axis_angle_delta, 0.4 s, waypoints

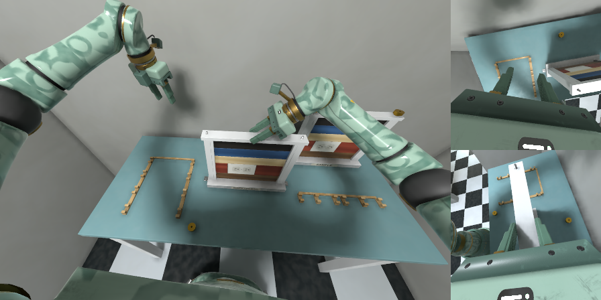R 521 -41 291, -3 71 -71, 100 5 0, 37. L 603 277 361, 21 -7 -97, -34 -94 0, 50. Base. Camera 140 10 625, 67 8 -74, 12 -99 0

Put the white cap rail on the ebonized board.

right position: 0.0 0.0 -0.3; rotation: -0.43 0.88 -0.19 0.1; gripper: 6.0
left position: 0.1 0.0 0.0
